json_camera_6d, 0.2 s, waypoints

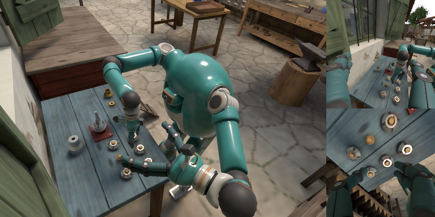R -136 139 898, -5 73 68, 6 -68 73, 60, tips 0 -39 146, 12 38 147, -12 38 146. L -38 87 492, -78 -41 47, 62 -52 59, 126, tips 0 75 145, 12 -74 147, -12 -74 147. Base. Camera 852, 6 -73 -68
{"right": {"position": [-0.136, 0.139, 0.898], "rotation": [-0.997, -0.082, 0.008, 0.061, -0.678, 0.732], "gripper": 0.060, "thumb": [0.000, -0.039, 0.146], "index": [0.012, 0.038, 0.147], "middle": [-0.012, 0.038, 0.146]}, "left": {"position": [-0.038, 0.087, 0.492], "rotation": [-0.006, -0.751, -0.660, 0.622, -0.520, 0.586], "gripper": 0.126, "thumb": [0.000, 0.075, 0.145], "index": [0.012, -0.074, 0.147], "middle": [-0.012, -0.074, 0.147]}, "base": [0.000, 0.000, 0.000]}

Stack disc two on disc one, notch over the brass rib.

{"right": {"position": [-0.096, 0.195, 0.909], "rotation": [-0.969, -0.197, 0.148, 0.242, -0.647, 0.723], "gripper": 0.060, "thumb": [0.000, -0.039, 0.146], "index": [0.012, 0.038, 0.147], "middle": [-0.012, 0.038, 0.147]}, "left": {"position": [-0.037, 0.087, 0.492], "rotation": [-0.006, -0.751, -0.661, 0.622, -0.520, 0.586], "gripper": 0.126, "thumb": [0.000, 0.075, 0.145], "index": [0.012, -0.074, 0.147], "middle": [-0.012, -0.074, 0.147]}, "base": [0.000, 0.000, 0.000]}
